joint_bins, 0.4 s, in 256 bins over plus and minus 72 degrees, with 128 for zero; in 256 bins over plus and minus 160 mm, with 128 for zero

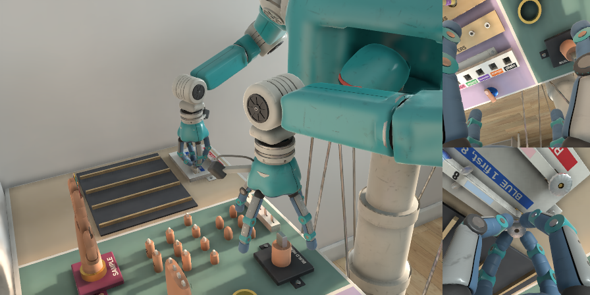R joints -48 45 15 121 48 -77 -68, 98 -515 44, 0 0 -100, 39 92 0, 16, tips 0 -14 123, 15 0 123, 0 15 123, -15 0 123. L joints 85 14 -81 94 -97 82 6, 350 -46 211, 0 0 -100, 0 -100 0, 126, tips 0 73 123, 73 0 123, 0 -73 123, -73 0 123. Torso joints 575. Base. Camera 817 310 666, -62 -62 -47, -69 72 -4

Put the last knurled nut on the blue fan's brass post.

129 128 127 127 127 129 128 2 128 128 128 128 128 128 128 128 128 128 128 128 128 128 128 128 128 128 128 255 128 128 128 128 128 128 128 128 128 128 128 128 128 128 128 128
